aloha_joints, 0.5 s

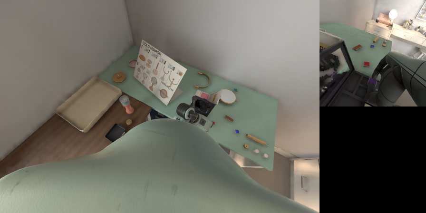R joints 17 -8 135 -40 -106 83, 387 -231 26, 31 -12 -94, -37 -93 0, 9, tips 23 36 129, 24 74 131, 8 54 76, -13 51 67. Torso joints 517. Base. Camera 94 10 719, 47 7 -88, 15 -99 0
[0.298, -0.140, 2.348, -0.705, -1.852, 1.443, 0.08, 0.023, 0.036, 0.129, 0.024, 0.074, 0.131, 0.008, 0.054, 0.076, -0.013, 0.051, 0.067, 0.517, 0.000, 0.000, 0.000]

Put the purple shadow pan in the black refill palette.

[0.308, -0.114, 2.295, -0.713, -1.820, 1.458, 0.00, 0.022, 0.041, 0.127, 0.025, 0.069, 0.128, 0.008, 0.053, 0.076, -0.013, 0.051, 0.068, 0.517, 0.000, 0.000, 0.000]
